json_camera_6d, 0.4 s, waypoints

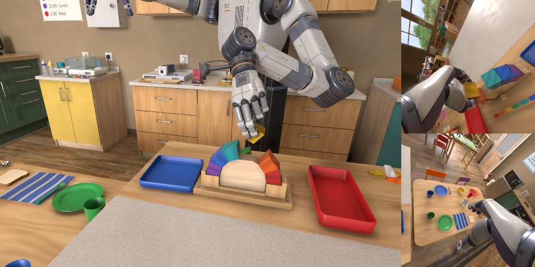R -275 -376 756, 0 92 38, -84 20 -50, 96, tips 15 -12 123, 21 106 124, 4 106 125, -13 107 122, -28 104 102. L 127 -11 604, 36 89 27, 27 -37 89, 39, tips 15 -19 124, 24 -73 125, 6 -73 125, -10 -43 56, -22 -42 51. Base. Camera 400, 0 -92 -38
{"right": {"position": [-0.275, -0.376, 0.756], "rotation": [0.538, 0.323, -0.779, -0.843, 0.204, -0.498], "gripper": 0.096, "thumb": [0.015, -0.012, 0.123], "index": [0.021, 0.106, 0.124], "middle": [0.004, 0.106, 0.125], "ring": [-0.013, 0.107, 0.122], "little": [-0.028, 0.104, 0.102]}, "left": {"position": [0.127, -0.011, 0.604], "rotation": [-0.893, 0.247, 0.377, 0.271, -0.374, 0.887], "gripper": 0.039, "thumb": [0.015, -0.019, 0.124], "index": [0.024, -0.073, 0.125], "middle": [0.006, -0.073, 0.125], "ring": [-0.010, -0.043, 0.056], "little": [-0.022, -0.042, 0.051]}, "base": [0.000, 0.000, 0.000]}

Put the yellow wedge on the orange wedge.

{"right": {"position": [-0.275, -0.376, 0.756], "rotation": [0.538, 0.323, -0.778, -0.843, 0.204, -0.498], "gripper": 0.096, "thumb": [0.015, -0.012, 0.123], "index": [0.021, 0.106, 0.124], "middle": [0.004, 0.106, 0.125], "ring": [-0.013, 0.107, 0.122], "little": [-0.028, 0.104, 0.102]}, "left": {"position": [0.140, 0.020, 0.602], "rotation": [-0.874, 0.299, 0.382, 0.262, -0.372, 0.890], "gripper": 0.024, "thumb": [0.016, -0.037, 0.121], "index": [0.023, -0.063, 0.124], "middle": [0.006, -0.065, 0.123], "ring": [-0.010, -0.043, 0.056], "little": [-0.022, -0.042, 0.051]}, "base": [0.000, 0.000, 0.000]}
